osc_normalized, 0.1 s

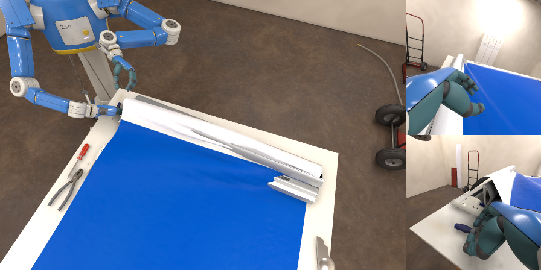R 484 81 8, -53 31 -79, 51 86 0, 11, tips 17 29 106, 17 66 108, 6 43 74. L 591 153 275, 76 -41 -50, -47 -88 0, 31, tips 15 -24 125, 24 -70 125, 6 -70 125. Base. Camera 1430 188 1161, -48 21 -85, 34 94 4

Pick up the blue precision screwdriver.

[-0.003, 0.004, -0.020, 0.000, 0.000, 0.000, 0.77, 0.000, 0.000, 0.000, 0.000, 0.000, 0.000, 0.000, 0.000, 0.000, 0.000, 0.000, 0.000, 0.000, 0.000, 0.000, 0.35, 0.000, 0.000, 0.000, 0.000, 0.000, 0.000, 0.000, 0.000, 0.000, 0.000, 0.000, 0.000]
